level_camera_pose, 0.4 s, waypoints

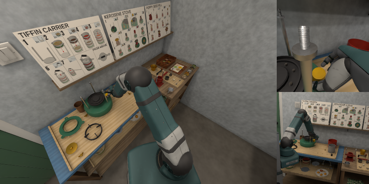R -270 670 565, -58 81 2, -1 -3 100, 30, tips 15 16 124, 15 78 126, 6 44 74. Base. Camera 773, 0 75 66, 100 0 0
R432668391442581502499497600030t500500500i500500500m500500500 B500500500

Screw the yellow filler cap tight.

R432667391479598494461497592029i500501500
